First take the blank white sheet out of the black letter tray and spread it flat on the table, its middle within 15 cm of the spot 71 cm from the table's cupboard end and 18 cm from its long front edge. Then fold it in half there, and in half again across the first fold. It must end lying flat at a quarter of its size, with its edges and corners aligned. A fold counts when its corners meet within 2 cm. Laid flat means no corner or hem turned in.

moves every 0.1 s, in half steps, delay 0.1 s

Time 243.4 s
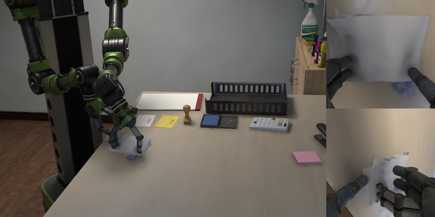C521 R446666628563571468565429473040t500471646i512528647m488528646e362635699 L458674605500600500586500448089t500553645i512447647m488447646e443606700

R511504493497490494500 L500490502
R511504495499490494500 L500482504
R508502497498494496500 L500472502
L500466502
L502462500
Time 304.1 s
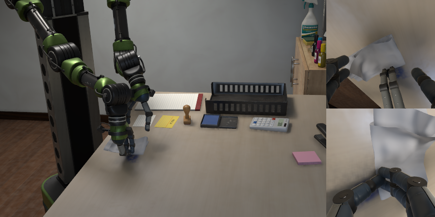C521 R459675599516589544523454586000t500499643i512505646m488504647e399599653 L466657619485596478574496433100t500559645i512442646m488442646e449626726

L484500520487464511500
L484502518487466509500
L482502514487466509500
L481504512487468509500
L481504508487470507500
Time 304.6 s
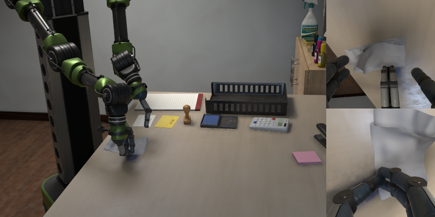C521 R459675599516589544523454586000t500499643i512505646m488504647e399599653 L463657623486592464589497455100t500559645i512442646m488442646e447630734

L483504506489474507500
L486504502491480505500
L488506501493486505500
L490506499496490504500
L492508497496494504500
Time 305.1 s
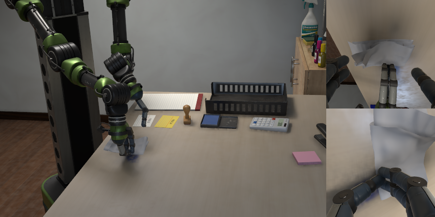C521 R459675599516589543523454586000t500499643i512505646m488504647e399599653 L459658624489588454596498473100t500559645i512442646m488442646e444631737

L492508495
L495508493498496502500
L495508493498498502500
L497506492498498502500
L499506494
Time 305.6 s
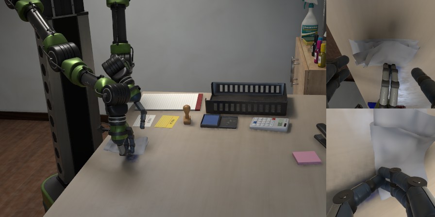C521 R459675599516589543523454586000t500499643i512505646m488504647e399599653 L457660623489587452597499476100t500559645i512442646m488442646e444631737

hold
hold
hold
L510496499498494496500t500504500i500496500m500496500
L519492496497490492500t500506500i500494500m500494500
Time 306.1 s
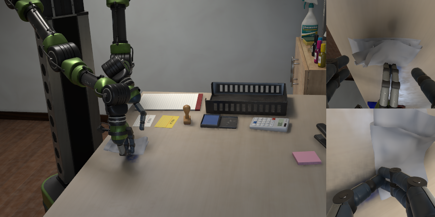C521 R459675599516589543523454586000t500499643i512505646m488504647e399599653 L457660622489587451597500477100t500559645i512442646m488442646e444631737

L523494495497490492500
L521496492499494494500
L517502492
L513504493
L507512495
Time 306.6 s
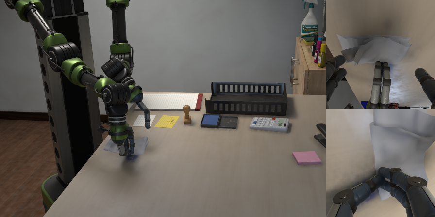C521 R459675599516589543523454586000t500499643i512505646m488504647e399599653 L461659620495586450598495482111t500565645i512437646m488437646e444630736

L502516498
L498522502
L496524504
L493526505
L491526507
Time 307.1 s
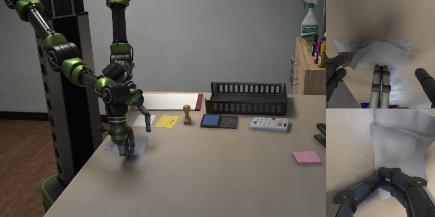C521 R459675599516589543523454586000t500499643i512505646m488504647e399599653 L461663620495586450598495482112t500565645i512436646m488437646e444631736

L489528507
L489526507
L492518503
hold
hold
